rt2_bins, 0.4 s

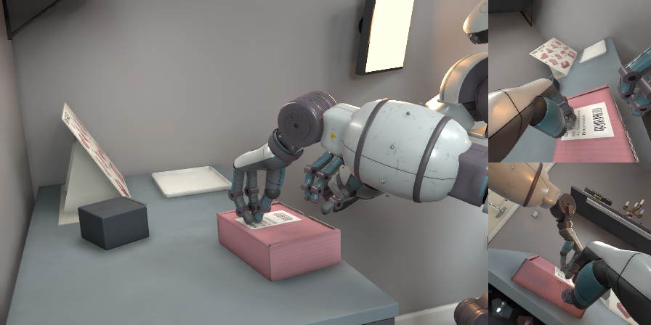R 675 109 945, 68 18 -71, 68 19 71, 23, tips 21 36 153, 30 80 155, 6 80 154. L 826 153 947, 9 -12 -99, -59 79 -15, 0, tips 21 -55 151, 31 -66 155, 6 -63 154. Base. Camera 1026 1145 1283, -18 -96 -22, -98 19 -5

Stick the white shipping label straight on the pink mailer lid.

0 139 131 101 128 128 128 205 128 128 128 128 128 128 128 128 128 128 128 128 128 128 128 255 129 127 128 127 129 128 128 128 128 128 128 128
